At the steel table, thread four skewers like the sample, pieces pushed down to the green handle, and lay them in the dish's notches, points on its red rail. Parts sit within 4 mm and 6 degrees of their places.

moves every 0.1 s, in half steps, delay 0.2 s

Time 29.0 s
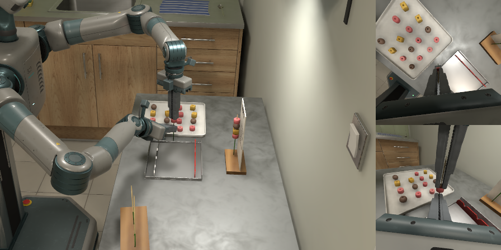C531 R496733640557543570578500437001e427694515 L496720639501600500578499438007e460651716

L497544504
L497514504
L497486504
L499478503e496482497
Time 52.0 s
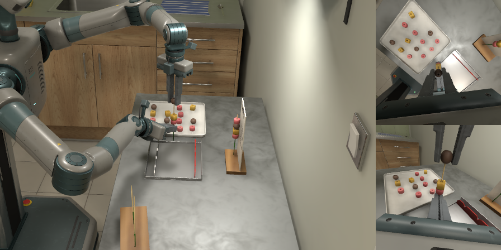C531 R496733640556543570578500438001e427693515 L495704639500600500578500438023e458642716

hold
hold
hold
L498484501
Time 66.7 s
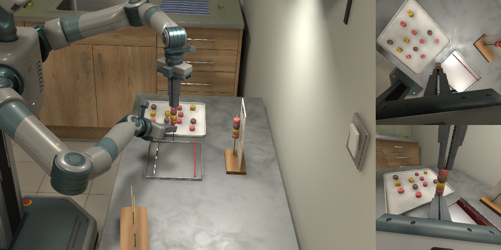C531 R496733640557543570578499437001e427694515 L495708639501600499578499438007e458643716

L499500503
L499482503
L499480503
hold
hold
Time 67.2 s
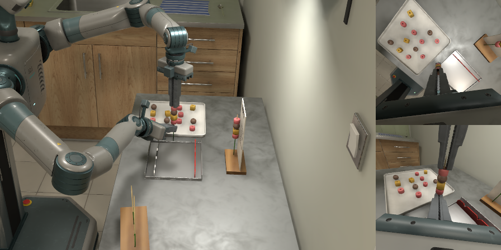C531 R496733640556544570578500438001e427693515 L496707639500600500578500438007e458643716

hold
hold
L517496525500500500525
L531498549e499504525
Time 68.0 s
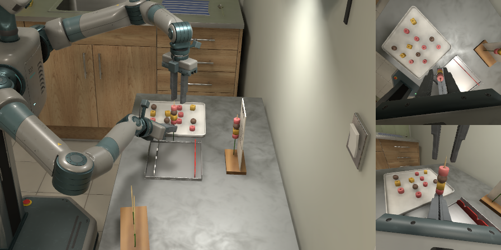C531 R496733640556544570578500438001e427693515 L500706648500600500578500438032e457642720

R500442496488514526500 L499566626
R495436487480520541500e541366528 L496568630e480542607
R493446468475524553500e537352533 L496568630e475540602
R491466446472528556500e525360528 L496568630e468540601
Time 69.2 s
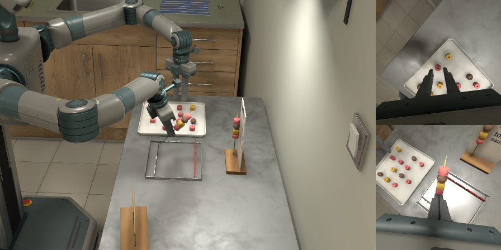C531 R494724614521593530541519411001e433655521 L501733701500600500578500438032e445658765

R482514397472530559500
R481516404472528559500
R481530422473528558500
R482544442472528556500
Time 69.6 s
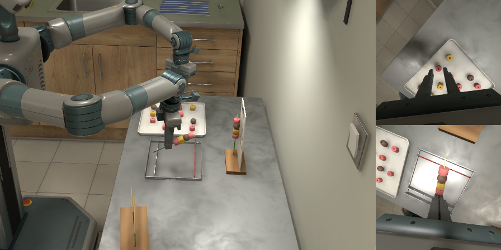C531 R491727596492599514519515403001e436653525 L501734701500600500578500438032e445659766

R484552463475524548500
R488550481480518539500
R492534493488510524500
hold
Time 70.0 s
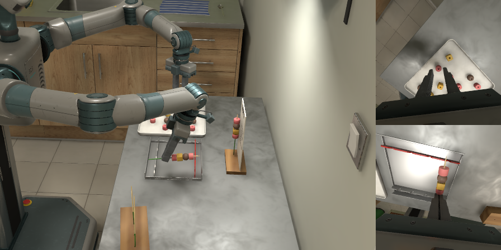C531 R489732588466594504503505400001e443657535 L501734701500600500578500438032e445659766

hold
hold
hold
hold
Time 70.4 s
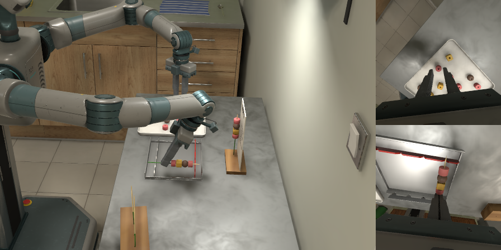C531 R488737587456590501498500400001e447660540 L501734701500600500578500438032e445659766

hold
R497498499
R496500497
hold
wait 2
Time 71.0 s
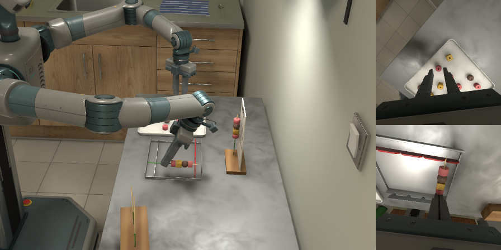C531 R488737586456590501498500400001e447660540 L501734701500600500578500438032e445659766

hold
R502510499
R502522499
R502530499
R500528500
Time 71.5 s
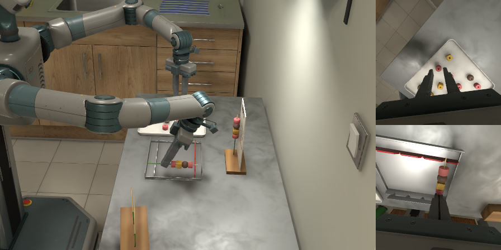C531 R488738586456590501498500400001e447661540 L501734701500600500578500438032e445659766

R500518500499502498500
hold
hold
hold
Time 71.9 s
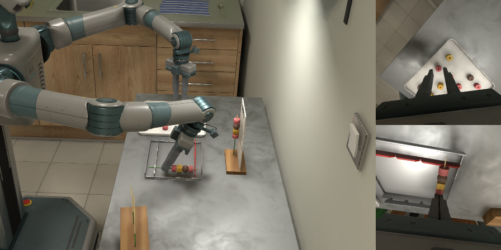C531 R489742586456590501498500400001e447663541 L501734701500600500578500438032e445659766

hold
R497498499500500500522
hold
hold
R497498499
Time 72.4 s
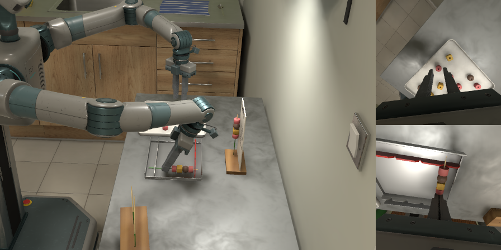C531 R489742586457590501497500400001e447664540 L501734701500600500578500438032e445659766

R497484499501500497500
R500458500501498493500e493472495
R500432491503496479500e471444465
R495414476504494460500e442432424
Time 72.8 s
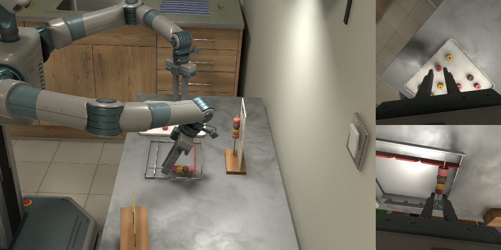C531 R489742586457590501497500400023e447663540 L501734701500600500578500438032e445659766

R480424443507492443500e401438375
R462448407509490433500
R449474382510490430500
R442490372509490433500e312520333
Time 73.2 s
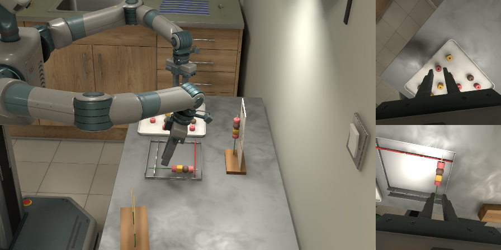C531 R488731583474597501501502400023e439653529 L501734701500600500578500438032e445659766

R441494375508490436500e299536351
R441494379509490437500e290552373
R441492384507490438500
R441492384508490440500
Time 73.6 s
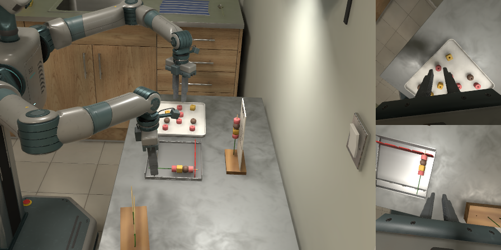C531 R480727562513599506508505400023e409654500 L501733701500600500578500438032e445659766

R441488384507492438500
R443488383507492438500
R442488386507492438500
R444490385507490438500
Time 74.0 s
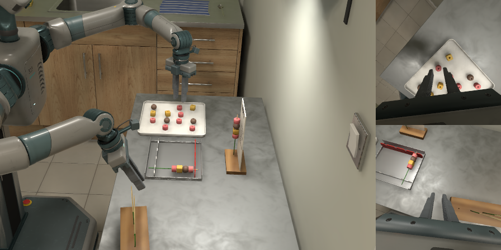C531 R471726542546588513516506401023e371667484 L501734701500600500578500438032e445659766

R446498384508490436500
R453504389507492438500e327544543
R461512401505494448500e376526538
R475510423503498461500e422522528
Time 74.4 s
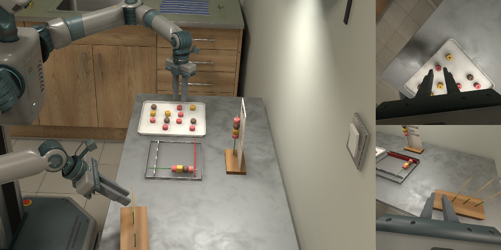C531 R463725523573566520523504403023e332683484 L501734701500600500578500438032e445659766

R487506453e461518515
R495502480499500489500e488512506
R498498496
hold
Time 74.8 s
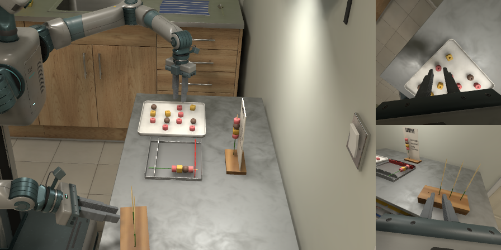C531 R458727509586545524526501404023e315688489 L501734701500600500578500438032e445659765

hold
R516504505 L496522502
R535512511 L496544502
R551518517 L496562502
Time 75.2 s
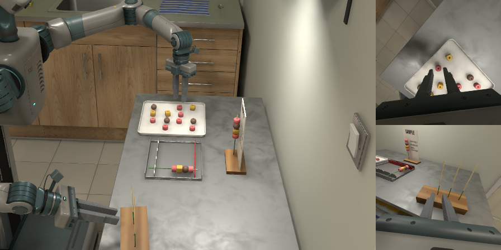C531 R458727509587544524527500404023e314688490 L501734701500600500578500438032e445659765

R559518519 L498562501
R556514517 L498542501
R547506514
R530502510
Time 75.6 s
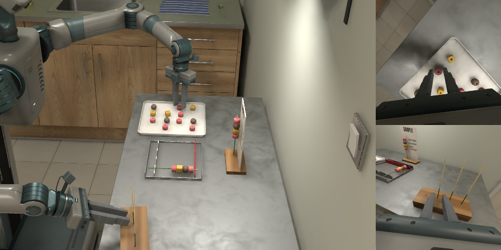C531 R466731511586544524527500404023e323685487 L501743701500600500578500438032e446663765

L499500503
hold
hold
L498498501
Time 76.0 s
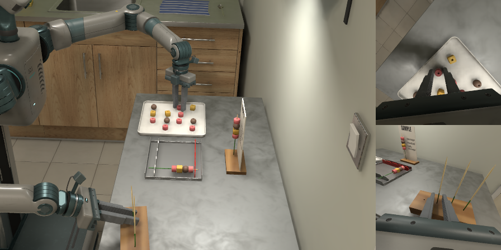C531 R471731512587544524527500404023e330682484 L501745701500600500578500438032e446665765

hold
hold
R499496503
hold
R497494504
R497496504
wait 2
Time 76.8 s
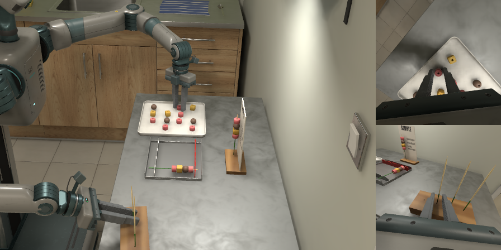C531 R471731512587544524527500404023e331682484 L501745701500600500578500438032e446665765

hold
R498496501500500500476 L498500501500500500488
hold
hold
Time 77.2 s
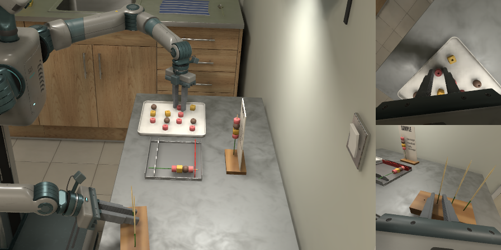C531 R471731513587544524527500404023e330682484 L501745701500600500578500438030e446665765

L499498503
R498488501 L499490503
R498468501e496508502 L498476501
R499444503 L497462499
R497428504 L496454497
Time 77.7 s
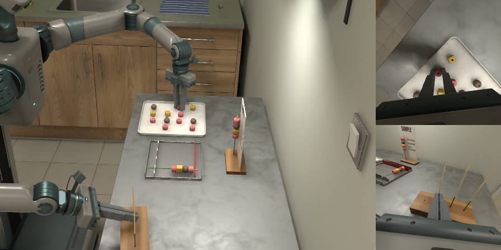C531 R471731513586544524527500404001e330682484 L501745701500600500578500438022e446665765

R503432523499496498500 L496450493
R510444555499492498500 L498446483e505470484
R520462593500486500500 L499442471e510468475
R527476625500482500500 L497442463e512464470
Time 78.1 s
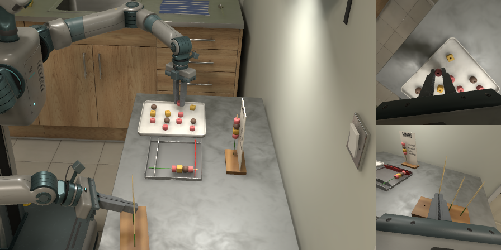C531 R471723513586544524527500404001e329683485 L501739701500600500578500438022e446662765

R530486644500480500500 L496446457
R532494656500478500500 L496450453
R530498662500478500500 L496454448
R531500664500476500500 L496456444
